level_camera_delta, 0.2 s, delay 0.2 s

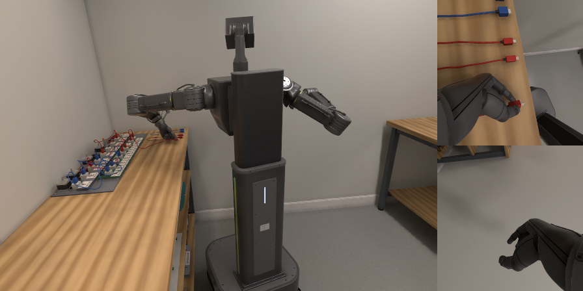R 462 388 1595, 33 68 66, -83 -12 54, 17, tips 13 19 104, 13 60 105, 5 36 62, -8 34 55, -18 33 50. L -289 494 1458, 68 49 -54, 8 -79 -61, 2, tips 14 -27 104, 15 -47 106, 5 -37 53, -8 -36 47, -18 -35 43. Base. Camera 526, -2 36 93, 100 6 0

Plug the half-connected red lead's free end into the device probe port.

R500500500500500500499t500500500i500500500m500500500r500500500l501500499 L499516497498501500498t501490497i501511496m500500500r500500500l500500500 B500500500
